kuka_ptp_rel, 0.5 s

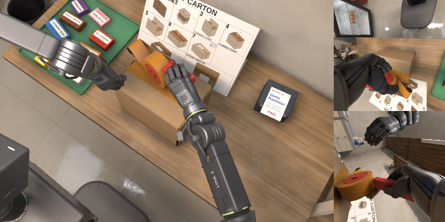R joints 70 55 -72 114 -68 8 115, 550 -53 350, 68 52 -52, -7 75 66, 17, tips 14 34 103, 18 66 105, 3 62 105, -11 58 102, -23 64 92. L joints 135 39 -116 125 -79 61 134, 446 107 357, 66 34 -67, 25 74 62, 43, tips 12 -11 104, 18 -66 105, 3 -67 105, -10 -67 102, -23 -69 91. Torso joints 763. Base. Camera 192 -288 1182, 29 22 -93, 60 -80 0

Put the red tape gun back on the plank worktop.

R: PTP_REL {A1 2.62, A2 0.94, A3 1.01, A4 -1.11, A5 2.76, A6 0.61, A7 2.97}
R: GRIP(1.7)
R: SET_thumb({thumb_x -0.9, thumb_y 1.0, thumb_z -0.1})
R: SET_index({index_x -0.1, index_y 0.9, index_z 0.0})
R: SET_ring({ring_x 0.9, ring_y 2.1, ring_z 0.4})
R: SET_little({little_x -0.8, little_y -3.1, little_z 0.0})
L: PTP_REL {A1 0.09, A2 -0.05, A3 0.05, A4 0.14, A5 -0.01, A6 0.02, A7 0.19}
L: GRIP(42.7)
